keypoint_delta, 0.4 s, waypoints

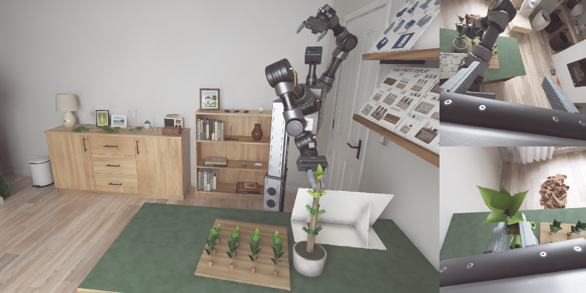R 383 446 967, 5 61 -79, -100 0 -7, 21. L 467 -145 1556, -60 59 -54, -79 -35 50, 110. Base. Camera 1627, 0 29 96, 100 -1 0

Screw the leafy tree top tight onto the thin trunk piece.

R500500501514501501484501499 L500500500 B500500500
